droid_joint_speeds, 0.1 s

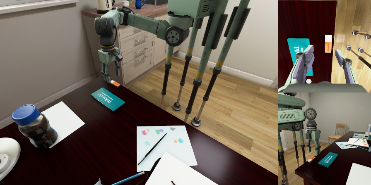R joints 69 98 -79 121 -77 95 -50, 629 -51 70, 1 0 -100, -97 -23 -1, 60. Torso joints 548. Camera 874 541 491, -43 -62 -65, -81 58 -1

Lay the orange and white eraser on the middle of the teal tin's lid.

[0.10, -0.02, 0.00, 0.08, -0.01, 0.00, -0.02, 0.58, 0.000]
